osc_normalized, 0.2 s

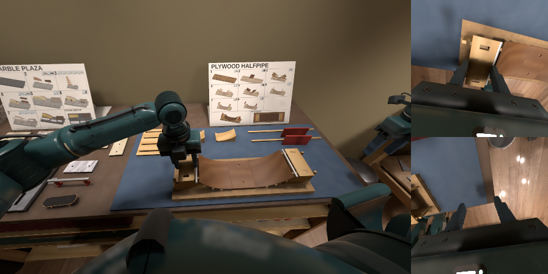R 258 -629 1013, -2 -1 -100, -20 -98 1, 60. L 393 -36 980, -2 -7 -100, -21 -97 7, 47. Base. Head -15 45. Camera 108 -21 1378, 68 -19 -71, -26 -96 0

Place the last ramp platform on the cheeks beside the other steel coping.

[0.000, 0.000, 0.000, 0.000, 0.000, 0.000, -0.09, 0.000, 0.002, -0.016, 0.000, 0.000, 0.000, 0.26, 0.000, 0.000, 0.000, 0.000, 0.000]
